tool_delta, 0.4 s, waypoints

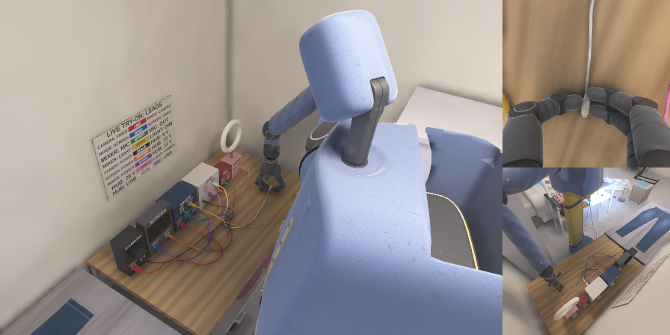R 144 1231 1400, 4 100 -1, -95 4 32, 6, tips 0 -16 158, 15 10 160, -15 15 160. Base. Camera 1234, 3 61 79, 100 -4 0

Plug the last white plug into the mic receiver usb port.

R500499482500500500494t500503499i500498499m500498499 B500500500
